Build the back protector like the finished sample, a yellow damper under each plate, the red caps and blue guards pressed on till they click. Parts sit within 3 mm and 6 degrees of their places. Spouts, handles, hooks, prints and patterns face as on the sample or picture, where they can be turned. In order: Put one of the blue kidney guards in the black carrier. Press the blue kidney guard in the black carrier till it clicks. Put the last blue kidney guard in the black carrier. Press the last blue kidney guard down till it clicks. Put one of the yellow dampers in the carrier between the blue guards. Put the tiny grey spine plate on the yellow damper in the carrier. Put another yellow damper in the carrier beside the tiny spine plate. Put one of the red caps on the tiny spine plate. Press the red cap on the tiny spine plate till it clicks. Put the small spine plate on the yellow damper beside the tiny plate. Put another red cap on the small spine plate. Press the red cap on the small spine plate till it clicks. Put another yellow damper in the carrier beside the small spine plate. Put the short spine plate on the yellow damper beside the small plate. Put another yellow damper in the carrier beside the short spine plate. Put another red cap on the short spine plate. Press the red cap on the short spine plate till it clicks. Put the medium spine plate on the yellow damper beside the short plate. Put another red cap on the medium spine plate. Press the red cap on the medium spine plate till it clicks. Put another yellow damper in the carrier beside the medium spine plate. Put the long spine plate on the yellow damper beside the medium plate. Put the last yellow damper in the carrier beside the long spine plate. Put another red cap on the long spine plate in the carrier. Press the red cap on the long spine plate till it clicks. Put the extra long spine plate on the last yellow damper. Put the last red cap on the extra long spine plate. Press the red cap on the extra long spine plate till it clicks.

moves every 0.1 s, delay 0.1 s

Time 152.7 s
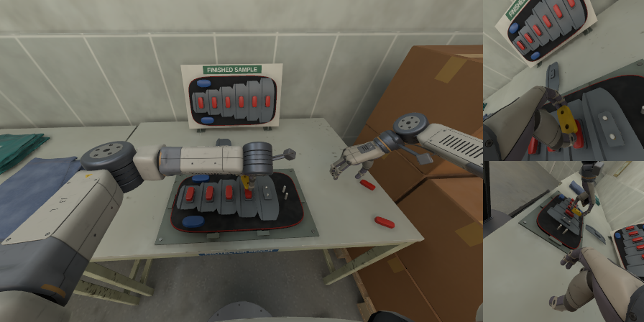C544 R599613349500600500400500508067t515506625i524587626m506587625r490541566l478539559e635556273 L508613344500600500529500404054t515489625i524420625m507420625r490458556l478459551e430567314 E496544

R531500505500520500500 L556499493500511499500
R531499505500520500500 L556500493500511499500
R531500504500519499500 L552502493500511500500
R531502504500519499500 L540507494500509500500
R530504504501519500500 L525511497501506499500
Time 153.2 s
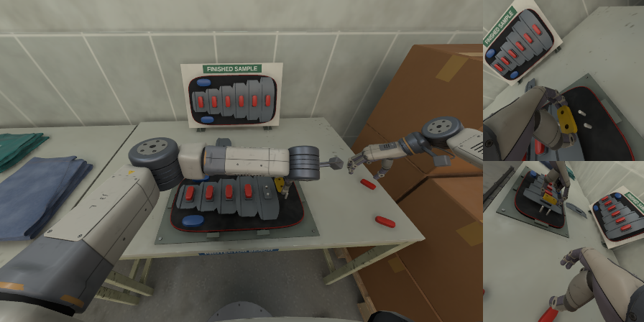C544 R615612352500600500410501543067t515506625i524587626m506587625r490541566l478539559e638556265 L537613340500600499510499400054t514489624i524420625m507420625r490457556l478458551e454565315 E496544

R529506504501519500500 L511508499501503499500
R528508504500519500500
R523514504500518500500
R516517502500516500500
R509512501500510499500
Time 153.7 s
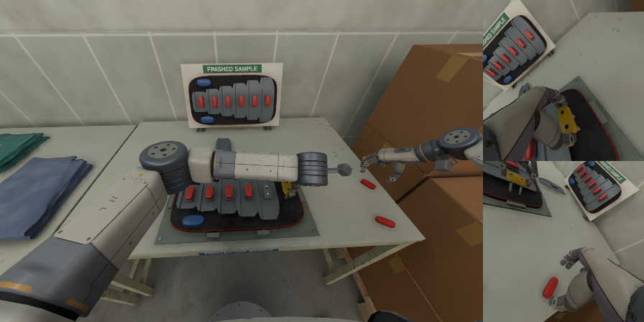C544 R629617354500600500430500571067t515506625i524587626m506587625r490541566l478539559e639556260 L541616340500600500506500400054t514489624i524420625m507420625r490457556l478458551e459566314 E496544

L500500500
hold
R499500500
hold
hold
L500503501
